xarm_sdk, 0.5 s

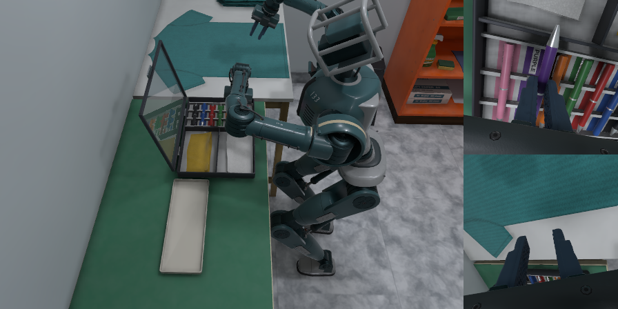R 361 -451 207, 38 -1 -92, -92 -1 -38, 30. L 405 -94 58, 10 2 -99, 99 11 10, 10. Base. Camera 262 1089 1148, 9 -66 -75, -99 -13 0
right.set_servo_cartesian([361.2, -451.1, 207.2, -157.4, -0.9, -89.7])
right.set_gripper_position(229)
left.set_servo_cartesian([405.4, -93.8, 58.0, 174.2, -0.3, 96.1])
left.set_gripper_position(75)
base.move(0.0, 0.0, 0.0)

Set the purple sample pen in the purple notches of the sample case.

right.set_servo_cartesian([361.3, -450.9, 207.8, -157.3, -0.8, -89.7])
left.set_servo_cartesian([398.8, -128.6, 56.7, 174.1, 0.1, 96.1])
left.set_gripper_position(2)
